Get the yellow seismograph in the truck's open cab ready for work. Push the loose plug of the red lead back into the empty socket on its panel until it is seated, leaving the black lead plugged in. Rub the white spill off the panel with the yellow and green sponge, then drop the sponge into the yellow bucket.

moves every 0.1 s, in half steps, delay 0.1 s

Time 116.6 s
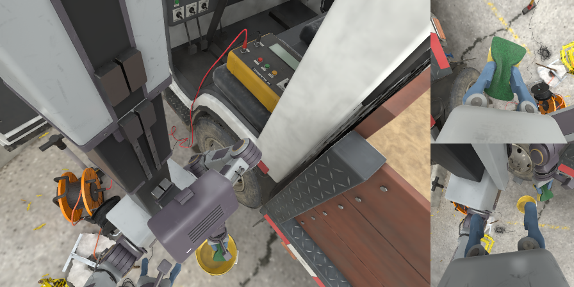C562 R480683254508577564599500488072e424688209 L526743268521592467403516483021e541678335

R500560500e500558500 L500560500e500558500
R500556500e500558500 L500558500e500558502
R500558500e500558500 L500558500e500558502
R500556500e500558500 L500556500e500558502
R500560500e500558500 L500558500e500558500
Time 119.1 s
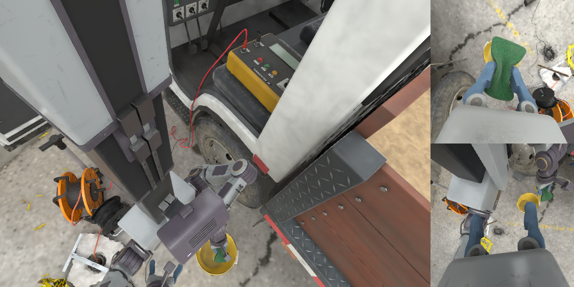C562 R480716254508577564599500488072e425723209 L532790269515593466402509482021e548718335

L545638517495494516500
L539636520495492514500e566594502
L532630524495492512500e558594504
L524626525495492510500e550594505
L516620527495492508500e543588507
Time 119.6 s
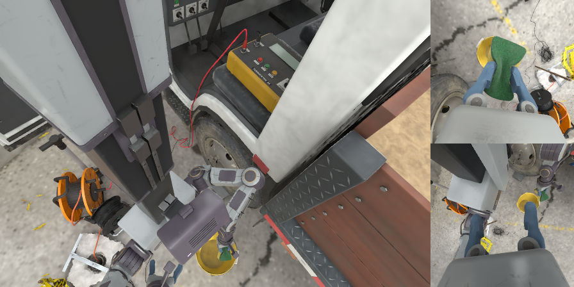C562 R480716254508577563599500488072e425723209 L540815271507593464403499478021e561735334

L512616527496492506500e534586504
L506610528496492504500
L502606526496492502500
L498602524496492500500
L494600524498492500500
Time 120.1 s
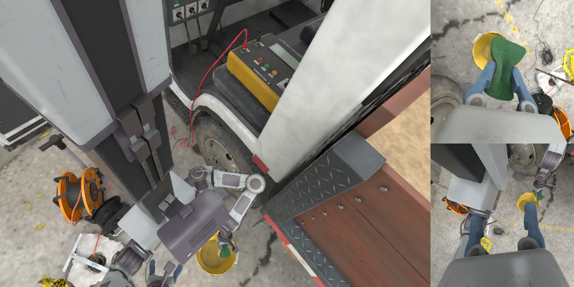C562 R480716254508577563599500488072e425723209 L541837276505592462404494473021e568751335

L492600525498490500500
L490598525498490498500
L488598525498492498500
L486598527498492498500
L484598527498492498500
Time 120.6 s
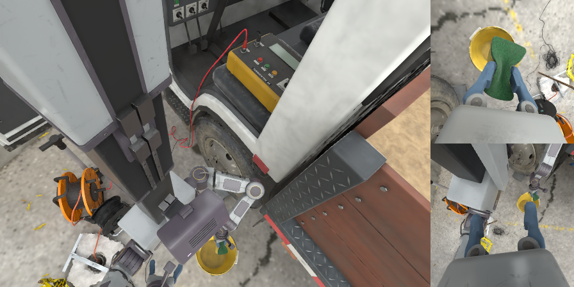C562 R480716254508577563599500488072e425723209 L539856281508592461406494467021e570766333

L486596527498490496500
L486596527498490496500
L486598527500490496500
L486602527500490496500
L486606525498490494500
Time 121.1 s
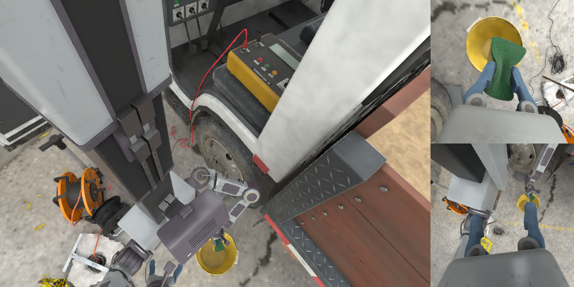C562 R480716254508577563599500488072e425723209 L537875286512591461408496461021e568781334

L485608521498490494500
L487610519497492492500
L487602515498492494500
L489586509498494494500
L492558505
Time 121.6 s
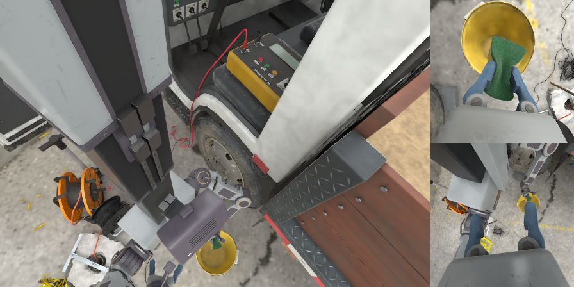C562 R480716254508577563599500488072e425723209 L534896290518590461410499456021e562797331

hold
hold
hold
hold
hold
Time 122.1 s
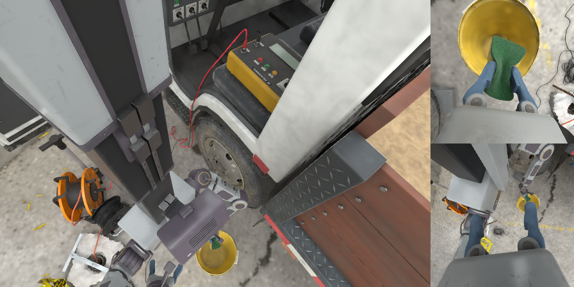C562 R480716254508577564599500488072e425723209 L534901290520590461411500455021e558803330

L505526492
L511550483
L516580475
L520596469
L522606465
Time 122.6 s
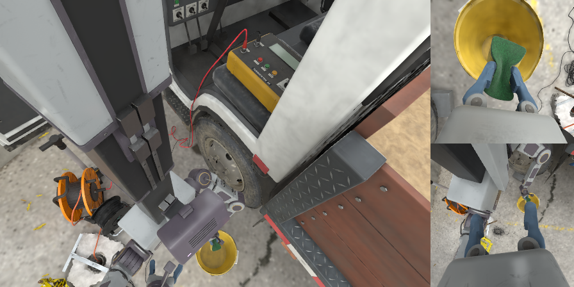C562 R480716254508577563599500488072e425723209 L535909287520590461411500455021e555807329

L522608465
L520596469
L516578475
L509550483
L505526492
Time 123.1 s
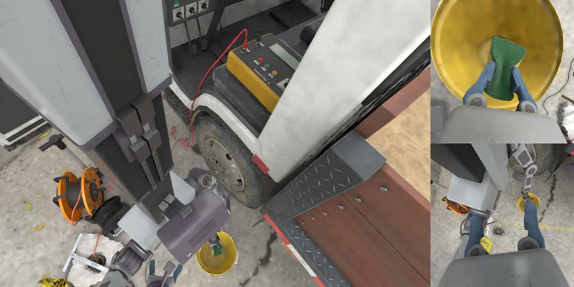C562 R480716254508577563599500488072e425723209 L539928281520590461411500455021e538820324

hold
hold
hold
hold
L500498500500500500540
